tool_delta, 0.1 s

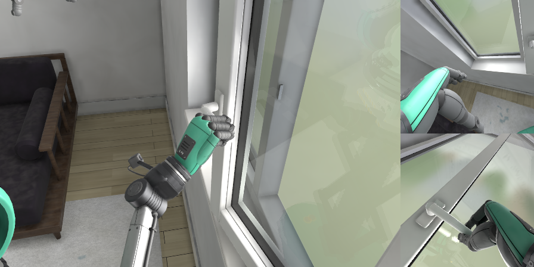R 67 379 517, 81 19 56, 10 -98 19, 0, tips 18 32 124, 18 43 122, 6 45 63, -10 43 56, -22 41 51. L -296 172 633, 0 100 0, -56 0 -83, 96, tips 15 12 123, 21 -106 124, 4 -106 125, -13 -107 122, -28 -104 102. Camera 1704, 1 61 79, 100 -1 0

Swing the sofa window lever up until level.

R501508504499498506500t502545477i507469477m500500500r500500500l500500500 L496503499500500500500
